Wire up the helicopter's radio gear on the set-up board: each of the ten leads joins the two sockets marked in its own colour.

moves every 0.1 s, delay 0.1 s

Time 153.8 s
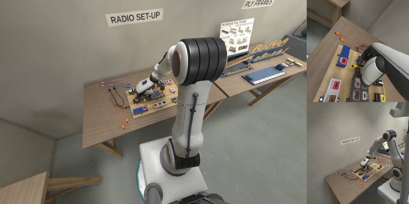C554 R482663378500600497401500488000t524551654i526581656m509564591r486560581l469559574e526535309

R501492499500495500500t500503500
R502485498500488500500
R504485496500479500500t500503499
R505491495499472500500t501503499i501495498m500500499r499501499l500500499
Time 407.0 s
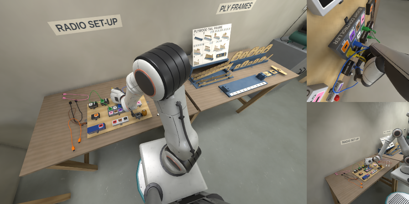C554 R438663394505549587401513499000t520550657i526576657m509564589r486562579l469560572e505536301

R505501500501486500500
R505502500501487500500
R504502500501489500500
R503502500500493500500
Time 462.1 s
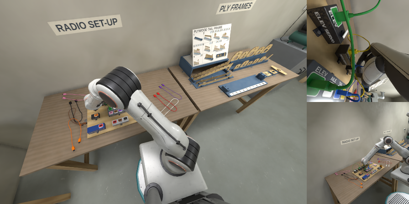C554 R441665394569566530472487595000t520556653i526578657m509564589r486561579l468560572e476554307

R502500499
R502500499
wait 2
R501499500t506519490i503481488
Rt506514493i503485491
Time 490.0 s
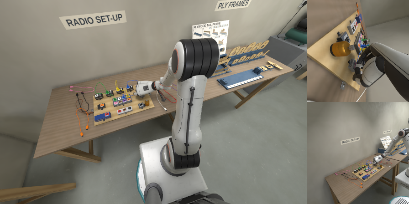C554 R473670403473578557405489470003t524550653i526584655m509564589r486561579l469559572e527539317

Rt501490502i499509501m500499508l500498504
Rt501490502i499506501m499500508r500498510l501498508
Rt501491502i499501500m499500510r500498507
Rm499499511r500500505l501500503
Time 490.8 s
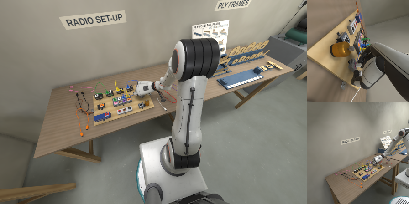C554 R473669402476578558404489476018t525537655i524592656m509561609r486558593l470555583e527538315

R498493499501515498500t500505499l500500501
R498495498500517498500l500500501
R499495498500518498500m500500501
R500495498500518498500m500500499
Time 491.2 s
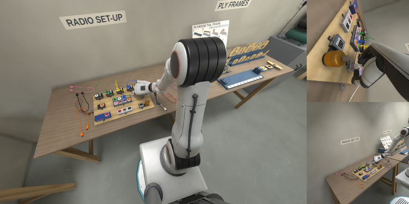C554 R473667403494578562400491500014t525542655i524592656m509562610r486557594l470555584e525534306

R500497498501518498500
R500498499501518498500m500499498
R500499499501516498500m500499497
R500499499501514499500m500500497
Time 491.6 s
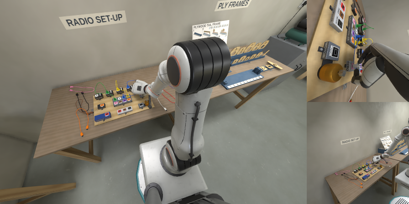C554 R474666403512578561404494527013t525542654i525591656m509561608r486557594l470555585e522532300

R500499499500513499500
R500499499500513498500
R499499499501512498500m500500499
R499499500501512499500
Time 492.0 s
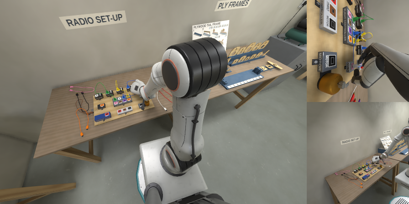C554 R475666402524578558410496543013t525542654i525591656m509562606r486557594l470555585e520532299

R500498500501512499500
R500499500501513498500
R500499500501513498500
R500499501500514498500
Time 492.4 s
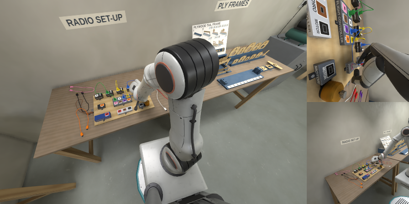C554 R475666402537577552421497562013t525542654i525591656m509562605r486557594l470555585e515533299

R501499501500516498500
R500499501501517498500
R500499500501517498500
R500499500501518498500
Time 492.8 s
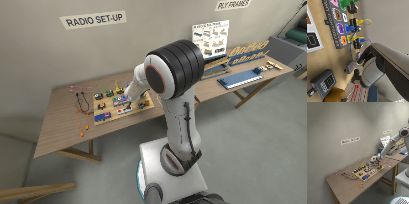C554 R476666402550576540439499579013t525542654i525591656m509562605r486557594l470555585e510535301

R500499501500518498500
R501500501500517498500
R501499501501516498500
R500499500501511498500
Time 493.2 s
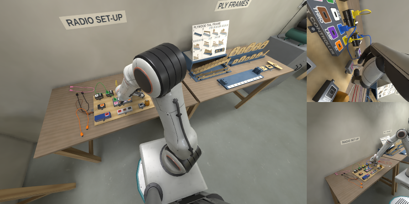C554 R476666401561575526461500592013t525542654i525591656m509562605r486557594l470555585e502538305

R500499500500505499500
hold
hold
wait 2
R503501498t499504500i500497500
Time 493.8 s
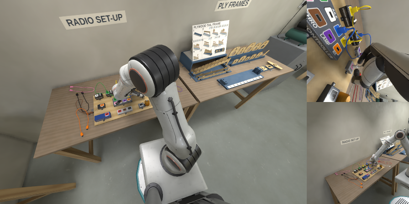C554 R476666401563574523465500594013t525542654i525591656m509562605r486557594l470555585e501539306

R504503497t499509500i501491500
R503504498t500502499i500498499r500500499
Rt501508496i501492496m500500497r500501497l500501497
R501501499t500501500i500496500m500500501r500501500l501500500
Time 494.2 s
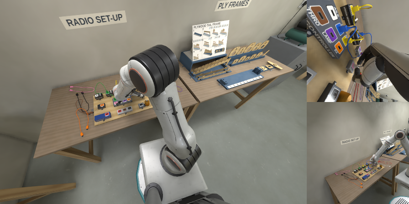C554 R477667400563574523465500594004t524548654i525585656m509561605r486557594l470555585e501540306

Ri500497502r500500501l500500501
Rt500498501i500501501m500500502
Rt501509496i502491495m500500497r500500497l500500498
Rt500501500i500498500m500501500r499500500l501500500
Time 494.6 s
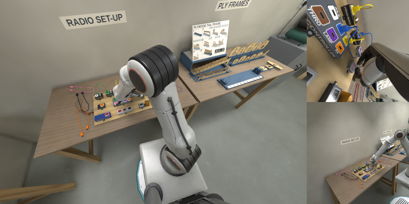C554 R477668400563574523465500594002t524549654i526583656m509561605r486557594l469556585e501540306

Rt500498502i500498502r500500501
Rt500503500i500499501m500500501r500500501l500500501
Rt502514495i502489494m500500497r500501497l500501497
Rt503523489i504481488m500500495r500500496l501500496
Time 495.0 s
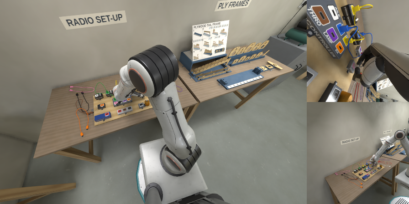C554 R477668400563574523465500594000t525551654i526579656m509562604r486557594l470555584e501540306

Rt503523488i504481488r500500496l501501496
Rm500500496r500500496l501501496
R501498499t503521489i504480488m500500496r500500496
R501497499m500500496r500501496l500501497
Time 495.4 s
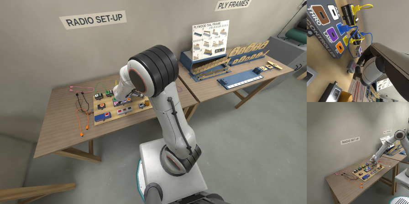C554 R477668400563574523465500594000t525555653i526578655m509563599r486557588l470557579e501540306

R501496500t503521489m500500496r500501496l500501497
R501495500t503522488i504479487m500500496r500501496l500501497
R501493499m500500496r500501496l500501497
R501491499m500500496l500501497
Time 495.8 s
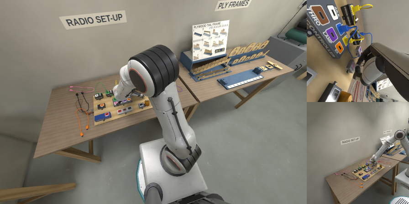C554 R477667400563574523465500594000t525555654i527578656m509563594r486558583l470558575e501539306

R501490500m500501496r499502498
R501492499
R501492499
R501489499r500502499
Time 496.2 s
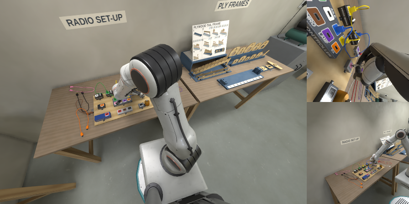C554 R477664400563574523465500594000t524556654i526578656m509564589r486560580l469559572e502538305

R501492499
hold
hold
hold
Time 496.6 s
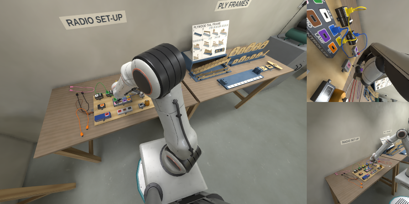C554 R477661400563574523465500594000t524556654i526578656m509564589r486561580l469559572e504537303

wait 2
R501489500
R501479500
R498474498
R493473497
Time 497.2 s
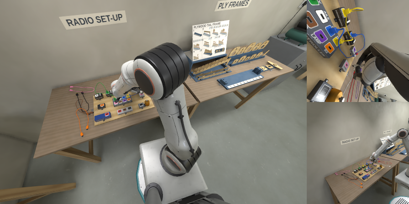C554 R477657400563574523465500594000t524556654i526578656m509564589r486562580l469559572e506536301

R480472494500501501500
R467473489500501503500
R459480487500501503500
R455488486501501503500
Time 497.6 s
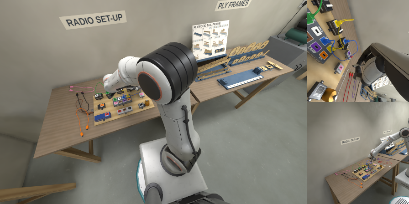C554 R465644397560576523466498594000t524556654i526578656m509564589r486562580l469559572e506534296

R453497486500501503500
R453503485500501503500
R456512486500501504500
R460519487500500504500
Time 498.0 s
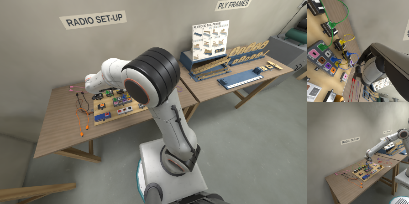C554 R444644390557579523467496594000t524556654i526578656m509564589r486562580l469559572e495539298

R470528490
R481534494500500502500
R492530497
R499521499
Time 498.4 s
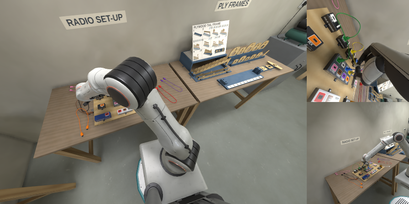C554 R432657387555580522468496595000t524556654i526578656m509564589r486562580l469559572e485546301

R501511499
hold
hold
hold
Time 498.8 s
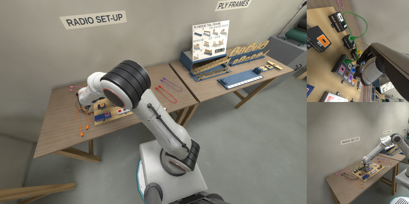C554 R432662387555581522468496595000t524556654i526578656m509564589r486562580l469559572e484547302

hold
hold
R501504499504499496500
R501509498508499492500
R500508498506499494500
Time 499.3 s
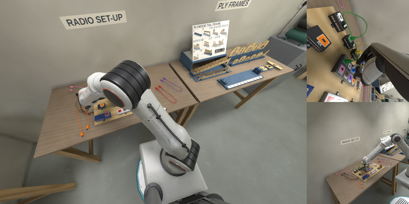C554 R432663387557578526467493594000t524556654i526578656m509564589r486562580l469559572e481549302

R500504499
R501503499
R501504499
hold
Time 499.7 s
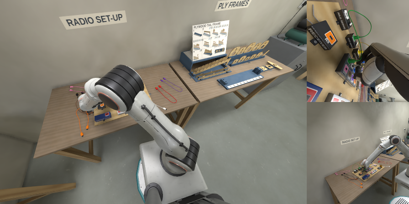C554 R432665387560575529466491594000t523556654i526578656m509564589r486562580l469559572e479550302

hold
R502501500500503503500t506521488
R503501500500505505500
R503501500499505506500
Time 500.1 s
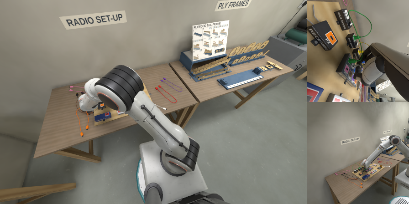C554 R432666387559576527469490595000t523556654i526578656m509564589r486562580l469559572e479550302

R503501500498503505500
R502502499501498502500
R501502497505493499500
R500502498503491496500
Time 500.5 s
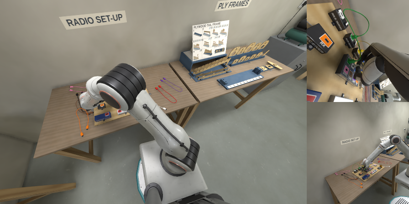C554 R432666387555579528470488594000t523556654i526578656m509564589r486562580l469559572e481549301

R500503499499492495500
R501503500496496497500
R502503501494500500500
R502504500497505502500
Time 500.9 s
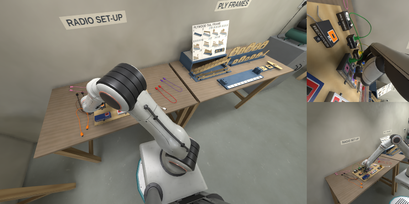C554 R432666387556576533461490591000t523556654i526578656m509564589r486562580l469559572e481548301

R503505499502507503500
R502506498
R502506499501500499500
R502505499
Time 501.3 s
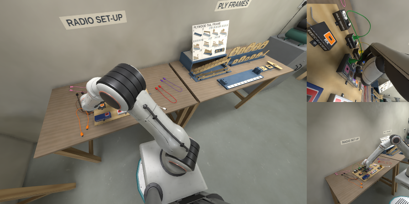C554 R432666387556578529467489594000t523556653i526578656m509564589r486562580l469559572e481549302

hold
hold
R502505499500502500500
R502504499500503500500
